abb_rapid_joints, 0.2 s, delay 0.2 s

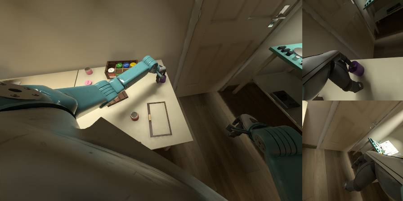R joints 23 33 -33 126 11 -92 48, 444 -200 142, 1 0 -100, 99 -10 1, 33, tips 16 14 124, 15 79 125, 6 44 74. L joints 41 23 -28 69 24 -55 15, 625 265 59, 4 0 -100, -100 5 -4, 38, tips 15 -10 124, 15 -85 125, 7 -43 74. Torso joints 328. Base. Head 31 57. Camera 118 36 620, 46 28 -84, 52 -85 0
T_ROB_R: MoveAbsJ [22.8,32.7,-32.8,126.0,10.9,-92.4,47.9], vmax, fine, tool0;
T_ROB_R: g_MoveTo 32.7;
T_ROB_R: Set_thumb [15.7,14.0,124.2];
T_ROB_R: Set_index [14.7,79.4,125.0];
T_ROB_R: Set_middle [6.4,43.9,73.8];
T_ROB_L: MoveAbsJ [40.8,22.6,-27.7,68.6,23.6,-54.6,15.1], vmax, fine, tool0;
T_ROB_L: g_MoveTo 38.4;
T_ROB_L: Set_thumb [14.9,-10.4,124.4];
T_ROB_L: Set_index [15.0,-84.5,125.2];
T_ROB_L: Set_middle [6.5,-43.1,74.3];
Set_torso [328.2];
Set_base [0.0,0.0,0.0];
Set_head [31.5,57.3];

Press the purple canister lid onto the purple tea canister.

T_ROB_R: MoveAbsJ [22.9,32.6,-32.8,126.0,10.9,-92.5,47.9], vmax, fine, tool0;
T_ROB_R: g_MoveTo 32.6;
T_ROB_R: Set_thumb [15.5,14.2,124.2];
T_ROB_R: Set_middle [6.4,43.9,74.0];
T_ROB_L: MoveAbsJ [49.5,18.8,-28.5,56.6,25.8,-54.9,10.6], vmax, fine, tool0;
T_ROB_L: g_MoveTo 36.7;
T_ROB_L: Set_thumb [15.0,-9.9,124.4];
T_ROB_L: Set_index [15.3,-82.1,125.7];
T_ROB_L: Set_middle [6.6,-43.1,74.4];
